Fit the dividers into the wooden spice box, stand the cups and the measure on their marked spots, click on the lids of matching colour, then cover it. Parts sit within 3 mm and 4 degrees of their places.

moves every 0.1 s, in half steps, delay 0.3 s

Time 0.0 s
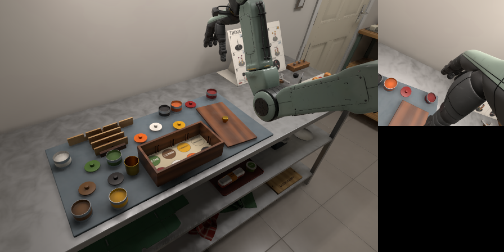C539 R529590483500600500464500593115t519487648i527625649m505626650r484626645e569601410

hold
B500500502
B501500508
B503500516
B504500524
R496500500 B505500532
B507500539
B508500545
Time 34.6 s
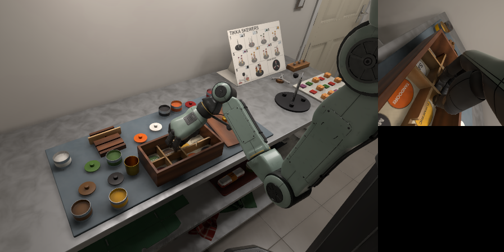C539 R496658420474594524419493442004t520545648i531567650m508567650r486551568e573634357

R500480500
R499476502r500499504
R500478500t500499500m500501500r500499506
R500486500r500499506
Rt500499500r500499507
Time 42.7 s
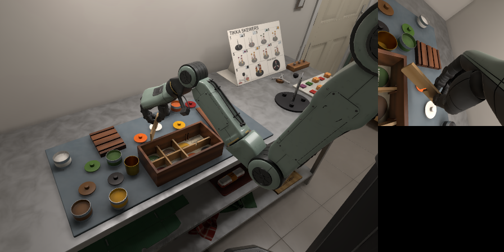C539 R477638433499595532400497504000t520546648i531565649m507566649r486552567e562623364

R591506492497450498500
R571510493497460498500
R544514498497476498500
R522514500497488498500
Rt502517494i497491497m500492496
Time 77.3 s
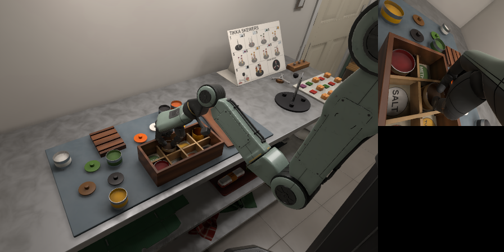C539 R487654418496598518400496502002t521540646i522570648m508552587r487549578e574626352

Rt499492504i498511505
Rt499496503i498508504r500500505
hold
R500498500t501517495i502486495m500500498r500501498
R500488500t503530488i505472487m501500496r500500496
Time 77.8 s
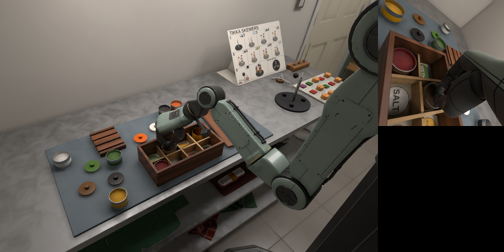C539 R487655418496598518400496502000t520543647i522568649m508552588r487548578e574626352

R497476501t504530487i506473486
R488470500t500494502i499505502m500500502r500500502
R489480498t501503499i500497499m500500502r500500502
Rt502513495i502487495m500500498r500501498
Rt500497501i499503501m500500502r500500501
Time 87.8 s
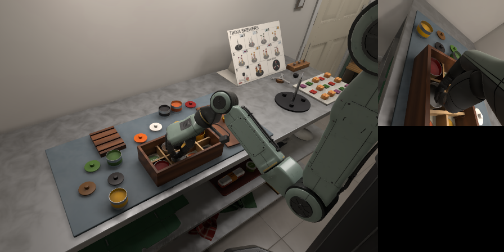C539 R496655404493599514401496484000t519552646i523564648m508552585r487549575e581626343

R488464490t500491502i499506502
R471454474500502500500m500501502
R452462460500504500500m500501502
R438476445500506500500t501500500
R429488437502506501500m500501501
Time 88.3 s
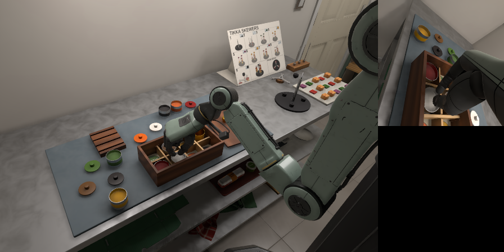C539 R494650403493599514401496484000t519544648i522569650m508551588r487549579e580626345

R427494436502506501500
R428498434502506501500t500501500
R428500434501504503500i500499500
R427504436501504503500
R429508437499506502500
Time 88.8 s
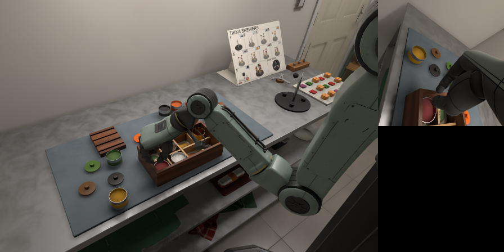C539 R476645387495599516401497490000t520543648i522570650m508552589r487549579e576626347

R432514439499506502500i500499500
R437518443502504501500
R453520458
R474520478499502502500
R489516491
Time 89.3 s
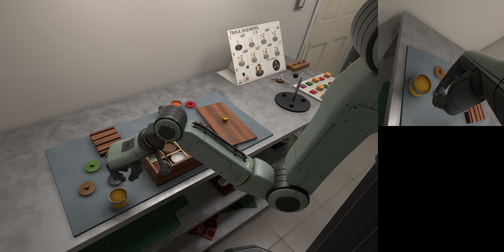C539 R458646371496598517400497495000t520544648i522569650m508552589r487549579e567625349

hold
hold
R501508503
R499518502
R500524500
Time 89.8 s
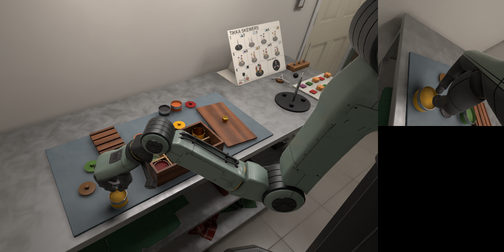C539 R451651365496598517400496497000t520544648i522568650m508552589r487549579e563625348

R502524501502500501500
R502522501
R500516500
R500510500
Rt500498501i500502500
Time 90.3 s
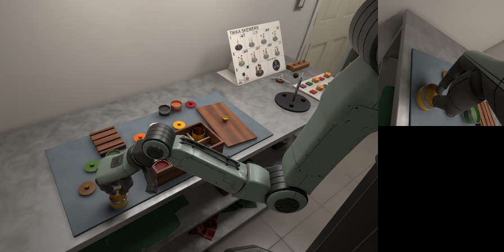C539 R451656365495598518400496496000t520544648i522568650m508552589r487549579e565625348

Rt500493501i499506500
Rt500488501i499509500
Rt500483500i498511500
Rt500478500i498517500
Rt500476501i498520501
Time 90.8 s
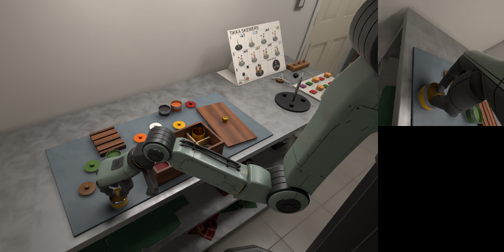C539 R451657365495598518400496496000t519543648i521570650m508552589r487549579e566625348

R500502500t500474502i497523502
Rt499473502i496526503
Rt499470503i496529504
Rt498468503i495532504
R500498500t498466504i495535504
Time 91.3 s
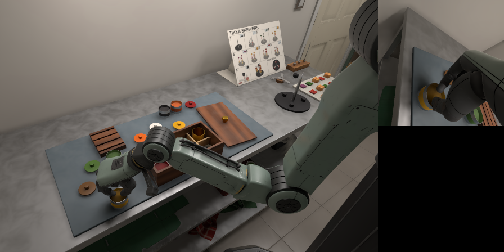C539 R451657365495598518400496496003t521539645i522570646m508552589r487549579e565625348

R500488500t498463503i494538503
R501472503t498462504i494541503
R510450514t498461503i494544502
R523434527t498460503i494547502
R537434546t498458503i494548502
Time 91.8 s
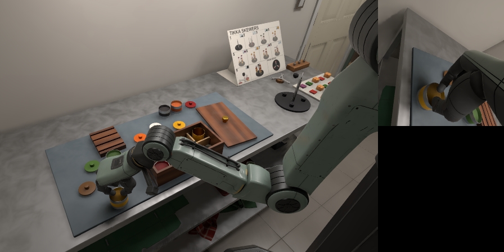C539 R451656365495598518400496496003t521539645i522570646m508552589r487549579e565625348

R548444562498502499500t498456503i494549501
R555458569t498453503
R558466573t497450502
R558474576501502498500i493548500
R560478577t498449501
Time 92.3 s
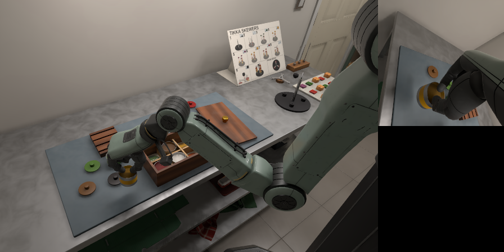C539 R460640377494598517400495497002t522541645i522573648m508552589r487549579e565625350

R563484576501502498500t498448501
R562490578
R562492578501504498500t497448501
R562494578t499448500
R562500578t500448500
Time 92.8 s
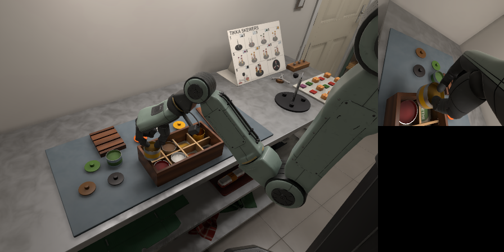C539 R477634398495598517400495498002t521541646i522572647m508552589r487549579e569626352

R562504578501502498500t499448500
R559510574t496449500
R552512567501502498500t494450500
R536516547
R520516525t496450500
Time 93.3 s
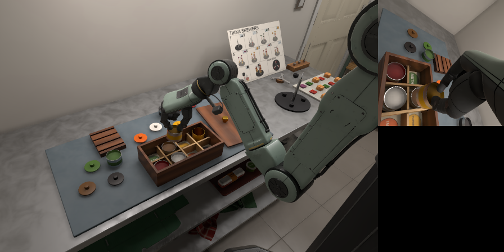C539 R493633417495598518400495500002t522541647i522571647m508552589r487549579e571625356

R509510508t496451500
hold
R498500499500502500500t497451500
Rt494452500
R500500500t496452500
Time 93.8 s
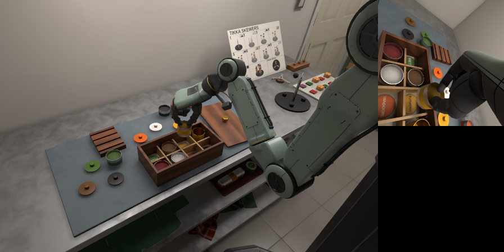C539 R501637428495598518400495501002t521541646i522571647m508552589r487549579e572625359

Rt494452500
R500502500t497452501
R500512500
R500524500t498452501
R500538500
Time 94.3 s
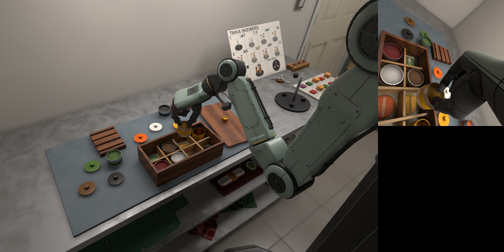C539 R501637428496598518400495502002t520541646i522571647m508552589r487549579e572625359

R500548500
R501552498
R501546498
R500536500
R500526500t498481503i497520504
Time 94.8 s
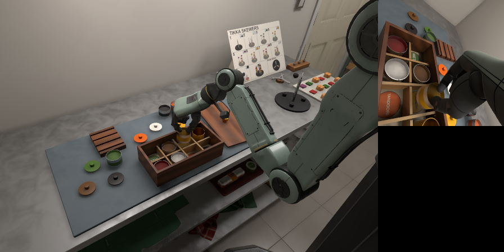C539 R501645428496598517400495502002t521541646i522572647m508552589r487549579e574626355

R500518500t498493503i498507504
R500512500t499499502i500501503
Rt499501502i500496502
Rt500507498i501491497m500500499r500500499
Rt502524491i504474489m500500496r500500497
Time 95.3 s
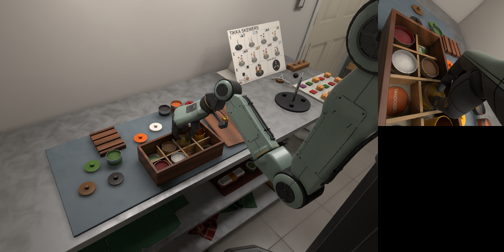C539 R501655428496598518400495502001t520542647i521572649m508552589r487549579e576626352

R500498500t504531487i506470485r500500496
Rt504529487i506473486m500500496
Rt500492503i499508503m500500503r500500503
Rt500496502i499505502
Rt502511496i502491496m500500501r500500501
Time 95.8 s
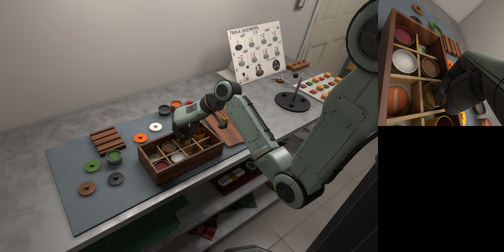C539 R501655428496598518400495502000t520550646i523563647m508553586r487549576e576626352

R500498500t500497501i500503501m500500502r500500501
R500486500t500503500i500499500m500500501
R501470503t499498501i499502501m500500497r500500497
R498448518t500504499i500497499m500500496
R494436539t499495501i499502501m500500501r500500501
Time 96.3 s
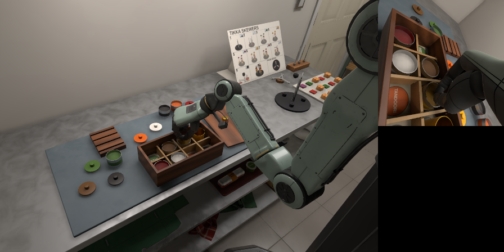C539 R501655428496598518400495502000t520550647i523564648m508552588r487549578e576626352

R489452569498498499500m500500503
R485476593
R484494602500498500500m500500501
R486506603
R485512600
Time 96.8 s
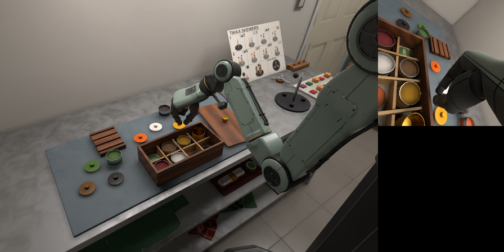C539 R499642439495598517400495501000t519545648i522568650m508552589r487548579e570624363

R485514600503498499500t501500500
R485518600
R485522600502498501500
R487524594
R488522585
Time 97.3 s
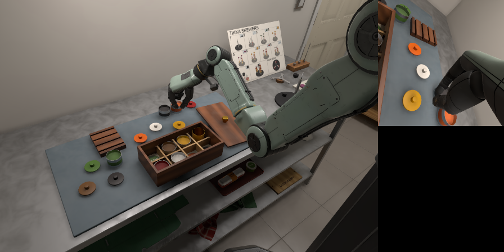C539 R496644467496598517400496499000t519544649i522568650m508552589r487548580e562616386

R490518563503500499500
R494512539
R498506518
R500502504502500501500
hold
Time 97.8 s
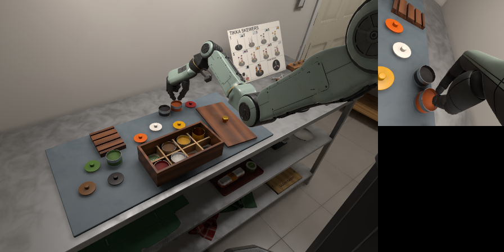C539 R492650490496599516400496498000t520544649i522568650m508552589r487548580e556604405

hold
R498510499
R498518499
R499522497
R501524498
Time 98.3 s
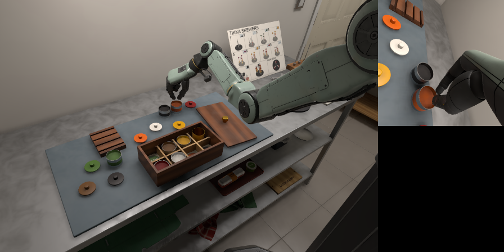C539 R492651491495598517400496498000t520544649i522568650m508552589r487548580e556602407

R501522498
R500516500
R500510500
Rt500498500i500502500
Rt499494500i499506500
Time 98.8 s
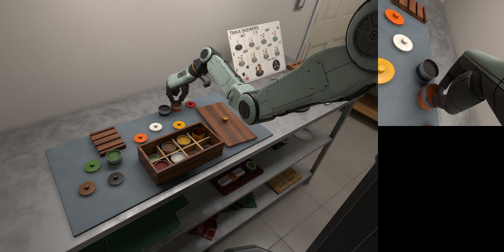C539 R492657491495598517400496498000t520544649i522568650m508552589r487548580e556603407

Rt500489500i499509500
Rt500484500i499511500
Rt500479500i498517500
Rt499477500i497520501
Rt499475501i497523502
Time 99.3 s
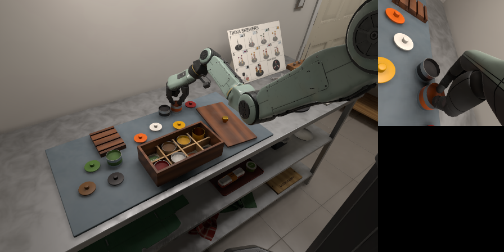C539 R492657491495598517400496498001t520542647i522570649m508552589r487548580e556603407

Rt499473502i496526503
R501498498t499471504i496529504
R501486498t498469505i495532504
R499470497t498466505i495535504
R502446489t498464505i495538504
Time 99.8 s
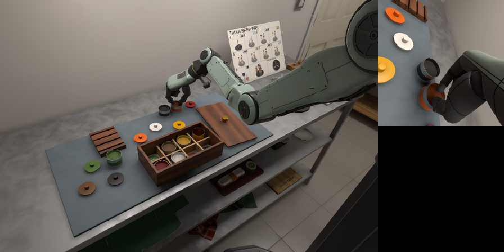C539 R492657491495598517400496498003t521539644i522570646m508552589r487548580e556603407

R506428476500498500500t498463504i495540503
R512426453500496500500i494543503
R516434432t498460503i494545502
R518452417498496499500t498459503i494548501
R520466410498494499500t498457503i494548500
